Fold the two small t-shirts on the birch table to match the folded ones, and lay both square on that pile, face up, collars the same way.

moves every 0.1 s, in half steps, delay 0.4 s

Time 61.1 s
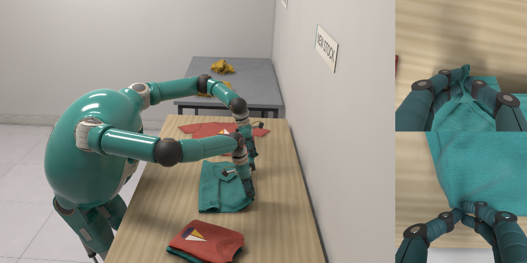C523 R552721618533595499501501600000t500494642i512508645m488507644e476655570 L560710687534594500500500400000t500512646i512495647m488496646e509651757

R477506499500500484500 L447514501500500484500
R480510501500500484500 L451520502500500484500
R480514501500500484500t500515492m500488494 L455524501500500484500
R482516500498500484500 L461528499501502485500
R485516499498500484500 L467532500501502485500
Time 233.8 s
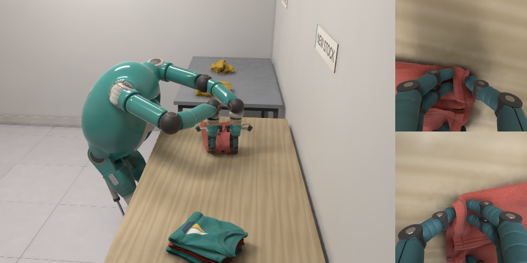C523 R520732741500600510496490599011t500486646i512515647m488514647e474672677 L547733739500600503504503400013t500513646i512483647m488482647e512666803

Rm500499499 Lt500493499i500501499
R499506496 Lt500493499
Rt500509496i500492497m500491497 Lt500494497i500506499m500504499
Rt500516491i500485494m500484494 Lt500487492i500513496m500511497
R500508498t500521487i500481491m500480491 L500508500t500480487i500520493m500517494
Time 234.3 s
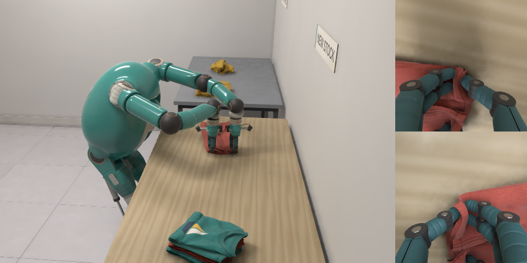C523 R520732741500600510496490599004t500491646i512513647m488511647e473672677 L547733738500600502504502400008t500507646i512483647m488481646e512666803

Ri500482492 Lt500480487i500520492m500517493
Lm500515494
Rm500482492 Lt500481488
hold
hold
hold
hold
R500508498
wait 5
R500506498
hold
L500508498
hold
hold
R500502498498500500500 L500502498498502500500
R500496498496500501500 L500496498496502501500
R500488500 L500490500496500501500
R501482504496500501500 L500484502
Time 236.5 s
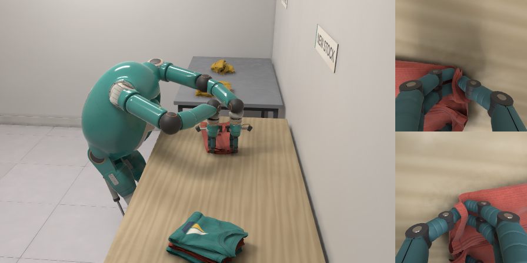C523 R520732741500600510496490599001t500493645i512512646m488510646e473672677 L547733738500600502504502400001t500503644i512484647m488485645e512666803

R499478504 L501478504496500499500
R499476506496500499500 L499476506
R502474508494500499500 L500474508496500501500
R500472510494500501500 L498472511494500501500
R499470513494500501500 L499470515
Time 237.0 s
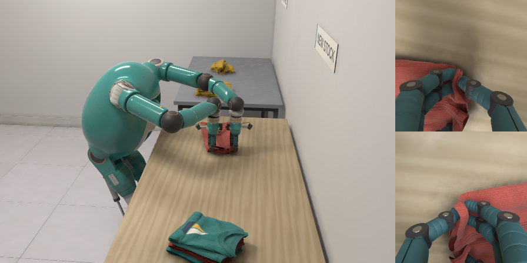C523 R520729741500600507496493600001t500493645i512512646m488510646e474671678 L547730738500600500504500400001t500503644i512485646m488485645e513665805

R500468516494500499500 L500468516496500499500
R500466518494500499500 L498466519494500499500
R499466523494500499500 L500466525494500501500
R499464529494500499500 L499466529494500501500
R498464533494500501500 L498464533494500501500
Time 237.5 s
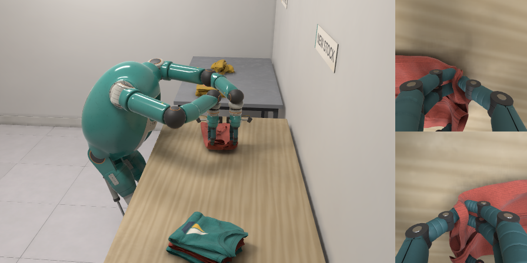C523 R520721744500600502496498600001t500493645i512512646m488509646e478667681 L546722741500600496504496400001t500503644i512485646m488485645e517661812

R499464537492500502500 L497464540494500501500
R500464541492500500500 L498464544494500499500
R499464546492500500500e525454545 L499466548494500499500
R498466550492500500500e524444550 L498468552492500502500
R499468554492500500500e522442556 L498470558492500502500
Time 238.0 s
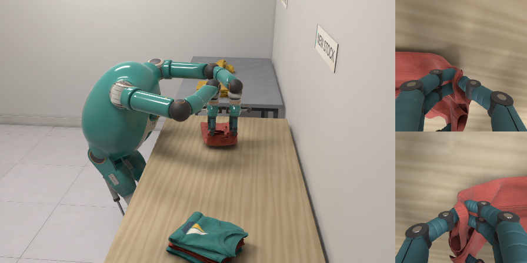C523 R520711751500600496496504600001t500493645i512512646m488509646e483662687 L546712749500600490504490401001t500503644i512485646m488485645e522656825

R498472558492500500500e519446559 L496472561494500499500
R499472562492500500500e517446568 L497472563492500500500
R497478564492500500500e516456574 L496480567492500502500
R498482566491500498500e510454576 L498482568492500502500
R498486566491500498500e506460577 L498488568494502499500
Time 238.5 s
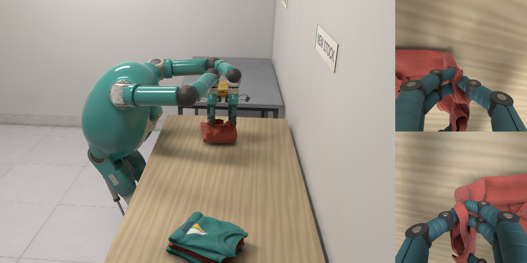C523 R519702764500599488496512599001t500493645i512511646m488509646e490650701 L546703763501599483504483402001t500503644i512485646m488485645e525653843

R498488566492500500500e505472581 L496490569492502500500
R496496567492500500500e502470586 L497496571492500502500
R498500566492500500500e498480583 L499500570494500501500
R497502564492500500500 L496502567494500499500
R497510563492500500500e495502580 L497508563492500500500
